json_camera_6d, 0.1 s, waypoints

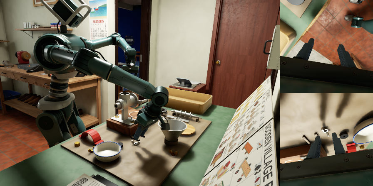R -2 178 790, -37 80 48, -59 20 -78, 30. L -68 -75 1329, -3 96 27, -100 -5 6, 62. Base. Camera 450, 3 -96 -27
{"right": {"position": [-0.002, 0.178, 0.790], "rotation": [0.715, 0.573, -0.399, -0.594, 0.197, -0.780], "gripper": 0.030}, "left": {"position": [-0.068, -0.075, 1.329], "rotation": [-0.071, 0.269, -0.960, -0.997, -0.048, 0.060], "gripper": 0.062}, "base": [0.000, 0.000, 0.000]}

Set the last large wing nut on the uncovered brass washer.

{"right": {"position": [-0.003, 0.184, 0.795], "rotation": [0.770, 0.548, -0.328, -0.506, 0.211, -0.836], "gripper": 0.030}, "left": {"position": [-0.068, -0.075, 1.329], "rotation": [-0.072, 0.266, -0.961, -0.997, -0.047, 0.061], "gripper": 0.063}, "base": [0.000, 0.000, 0.000]}
